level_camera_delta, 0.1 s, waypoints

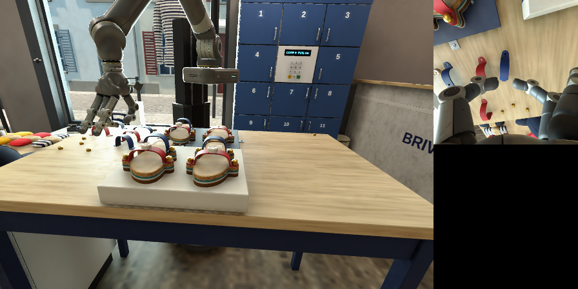R -331 196 683, 0 100 1, -34 1 -94, 26, tips 0 -26 158, 30 125 157, 0 23 160, -30 122 159. Base. Camera 284, 1 36 93, 100 -3 0

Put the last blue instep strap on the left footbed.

R499510500499500501500t500500500i500500499m500500500r500503498 B500500500
